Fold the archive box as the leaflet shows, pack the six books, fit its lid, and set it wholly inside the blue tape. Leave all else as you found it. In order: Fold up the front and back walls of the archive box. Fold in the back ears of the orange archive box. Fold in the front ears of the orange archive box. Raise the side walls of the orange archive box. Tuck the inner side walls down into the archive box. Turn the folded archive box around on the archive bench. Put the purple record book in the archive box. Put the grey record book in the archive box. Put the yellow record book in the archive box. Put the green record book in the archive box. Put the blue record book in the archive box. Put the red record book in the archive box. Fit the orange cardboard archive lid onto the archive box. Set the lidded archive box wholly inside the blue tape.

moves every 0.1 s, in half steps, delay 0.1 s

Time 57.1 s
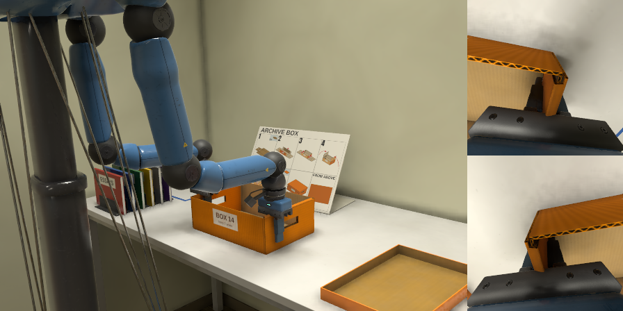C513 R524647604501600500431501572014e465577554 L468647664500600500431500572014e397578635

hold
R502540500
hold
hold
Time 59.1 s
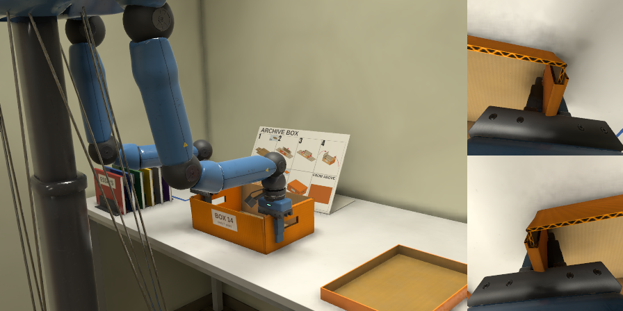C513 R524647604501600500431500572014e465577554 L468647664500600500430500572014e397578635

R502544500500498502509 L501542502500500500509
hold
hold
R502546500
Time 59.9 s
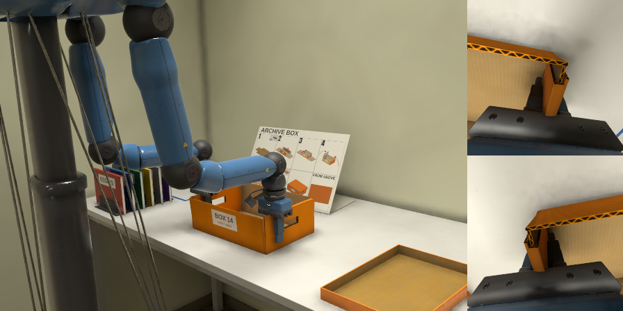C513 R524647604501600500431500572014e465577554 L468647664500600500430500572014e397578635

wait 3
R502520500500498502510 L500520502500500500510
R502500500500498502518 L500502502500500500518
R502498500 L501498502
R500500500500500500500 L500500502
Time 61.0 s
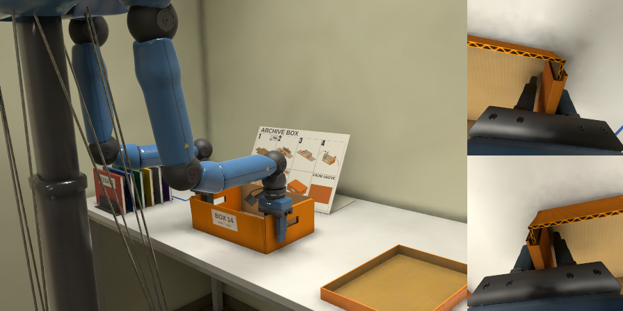C513 R524646604500600500430500572032e464577553 L468646665500600500430500572032e395578634

R502450500 L502452500
R500404500 L502404500
R496388501500506500500 L504386501500504500500
R489398502500514500500 L512396503500514500500
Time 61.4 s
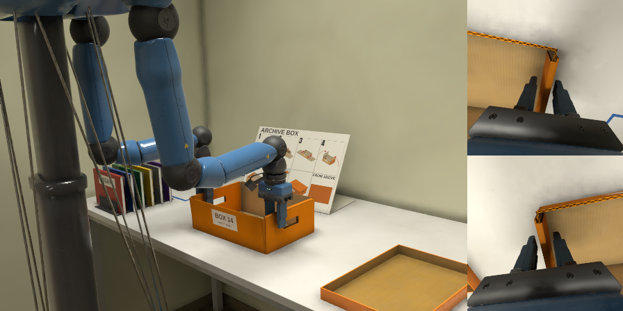C513 R525632604500600500431500572032e463577552 L469632665500600500431500572032e394578634

R476434506500536500500 L541434510498538500500
R462472513500560502500 L569472519498562501500
R453494515500576502500 L585494523500576502500
R451502517500580500500 L591500524500580500500
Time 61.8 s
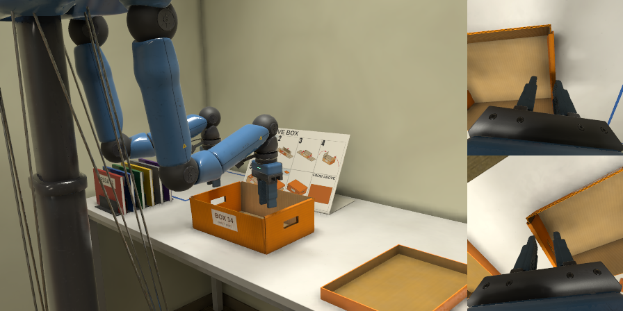C513 R518620606500600500459500591032e462577552 L479620667500600500459500591032e404577638

R449502514500582500500 L591500524500582500500
R447502514502582500500 L589500522500582498500
R445502513502582500500 L589500522500582498500
R447502514501582502500 L589500522500582498500
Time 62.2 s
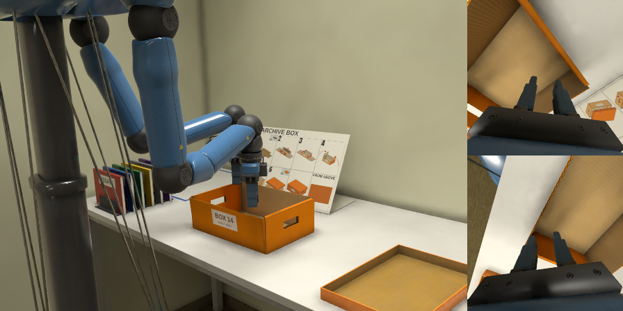C513 R507620609501600500520500598032e458578549 L499620672500600499520501598032e423572645

R449502514501582502500 L589500524500580498500
R452504513500576500500 L583502522500576498500
R471502509500548500500 L552500515500548498500
R491500504 L517500504
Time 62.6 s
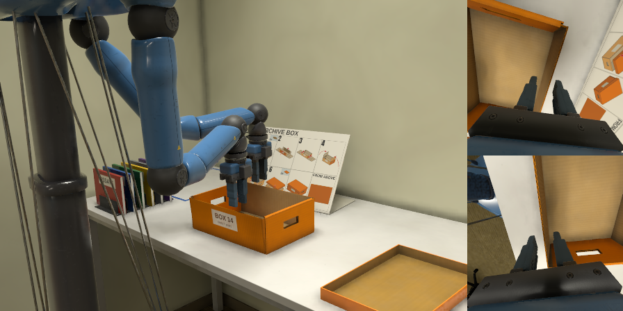C513 R496620612501600500569500572032e455578546 L518620677500600499570501571032e441563650

hold
hold
R498500500500500500500
hold
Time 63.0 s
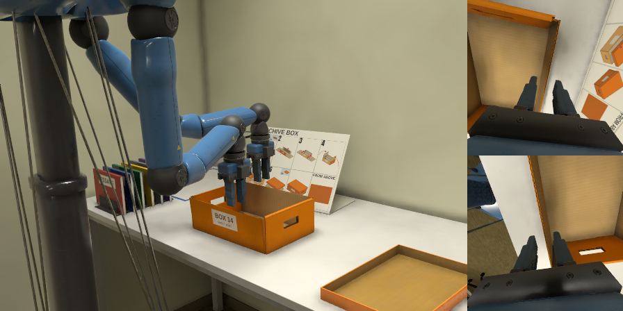C513 R496620613500600500572500570032e455578546 L519620677500600500572500569032e443561651

R500524500 L500524500
R500562502 L500562500
R498580501500502500490 L500578500500502500490
R498570500 L500568500
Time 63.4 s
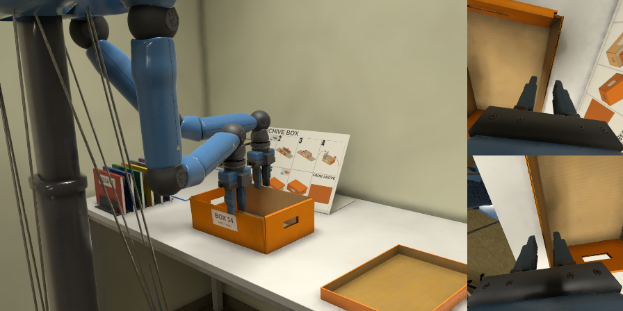C513 R496627613500600500572500570032e455578545 L519627677500600500572500570032e443561651

R500546498500500500468 L500544500500500500468
R500518500 L498518500
hold
L498500500
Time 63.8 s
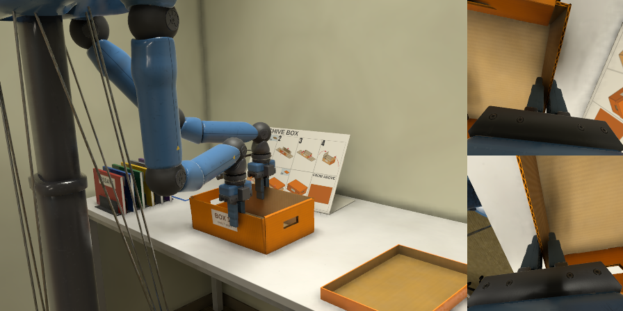C513 R496637613500600499572501569017e454578545 L519637677500600499572501569012e445559652

hold
L501500502502500499500
R502500500 L498500500
R509500506 L493500494
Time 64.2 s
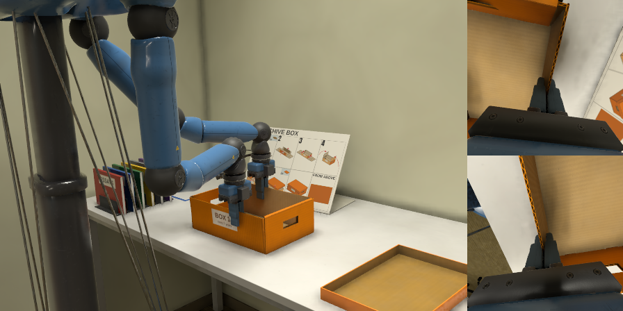C513 R496637613501600501572499569008e454578544 L518637676499600499572501569007e445559652

R510492509 L493494494
R505480505 L495482495
R502464507500494500500 L485466504500494500500
R506452516500482500500 L462454522500482500500
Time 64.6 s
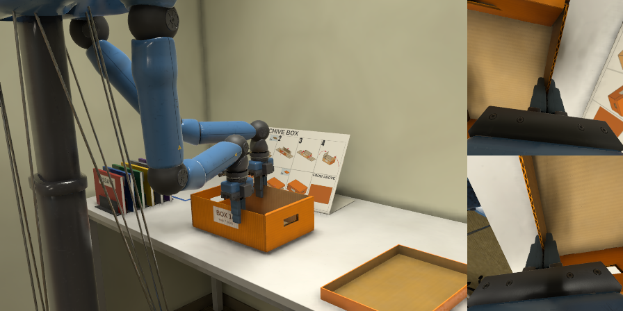C513 R497634614500600500571500570007e455578546 L517634676500600500571500570006e443561650

R510452527500470500500 L440454537500470500500
R511460538500462500500 L423464547500462500500
R513474548502456500500 L410478550500456502500
R513488555502450500500 L401492550500452502500
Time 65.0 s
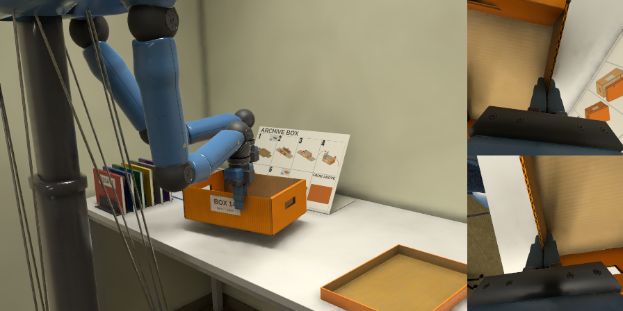C513 R499625620500600499552501586007e459578552 L503625685501600500552499586006e432567651

R515496565502446500500 L396500549500448500500
R515498576502444500500 L391500543500444500500
R513498583502442500500 L390500537500442500500
R509498589502442500500 L392500531500442500500
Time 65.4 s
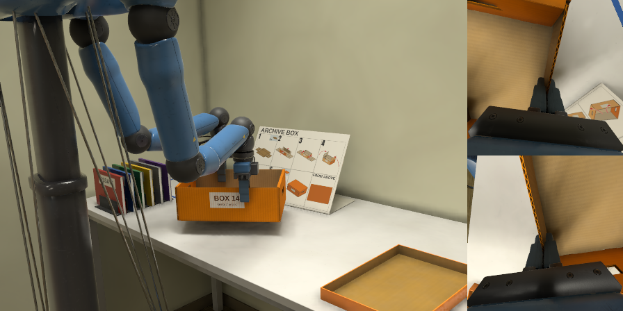C513 R503625635500600499512501599007e465575564 L480624695500600500512500599006e417573650

R506498594502444500500 L397502524500444500500
R502498595502446500500 L405502518500446500500
R498498594502450500500 L417500513500450500500
R495498589502454500500 L428500509500454502500
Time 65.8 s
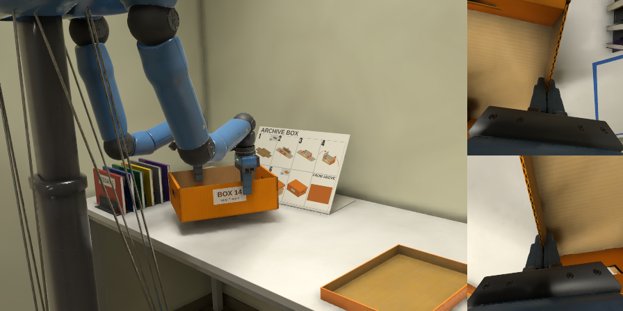C513 R504625656500600499469501595007e471569581 L459625701501600500469500595006e404577644

R493496579502460500500 L439500506500460502500
R492496568502466500500 L450500502500466500500
R495498548502478500500 L467500500500476500500
R497498520502490500500 L485500501
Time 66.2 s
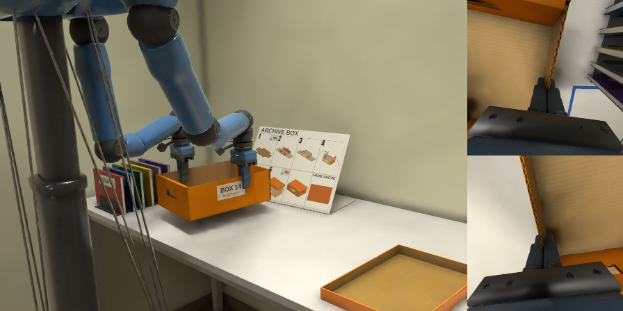C513 R503625672500600499443501582007e475559597 L446625702501600500443500582006e398578640

hold
hold
hold
B496498503
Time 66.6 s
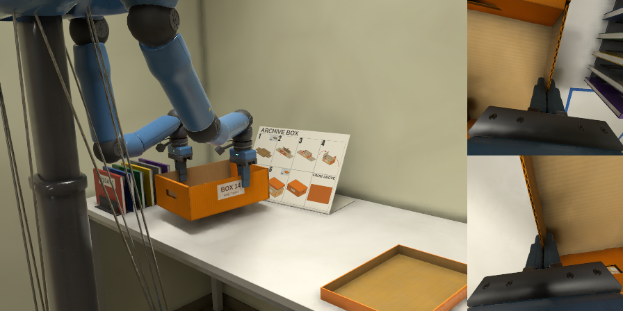C513 R503625673500600500441500581007e475557599 L445625702501600500441500581006e397578639

B486492512
B472485522
B463480529
B461479531
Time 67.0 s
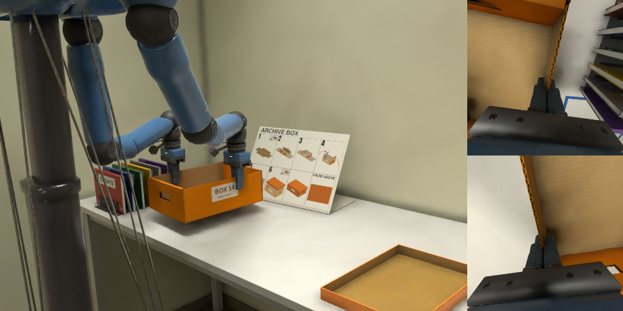C513 R495626671500600499437501578007e471557595 L436626697500600499437501578006e392578633

B467482527
B478488517
hold
hold
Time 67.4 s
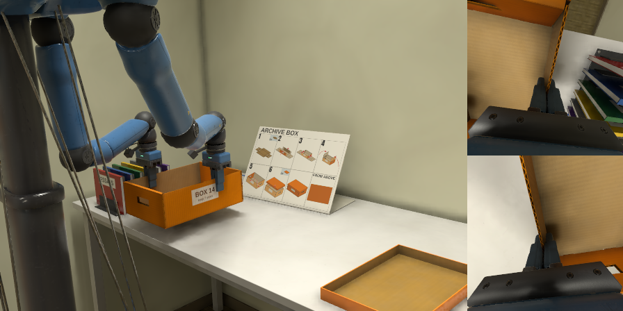C513 R480623660501600501432500573007e462557585 L420623682501600501432500574006e381578616

hold
hold
hold
R494490490
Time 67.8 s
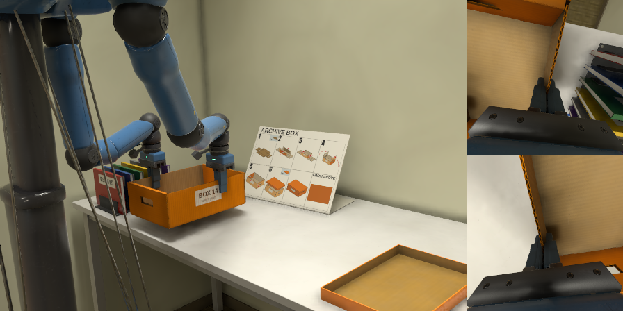C513 R483625664500600499432500574007e463557586 L422625686500600500432500574006e381578617

hold
hold
hold
L501502504498502501500
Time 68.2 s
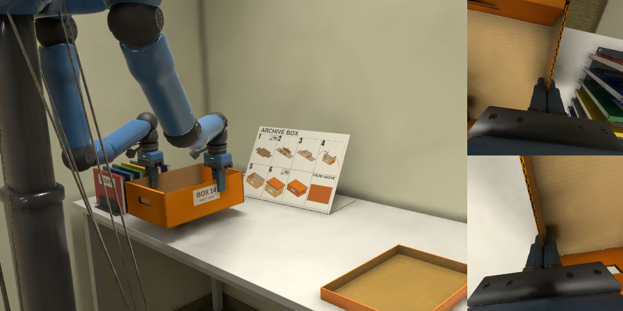C513 R482624662500600500432500573007e462557586 L421624684501600500432500574006e381578616

R500514502 L500514502500500500500 B500500500
R497548505 L497550503
R496568507 L496568507
R499550506 L499552506
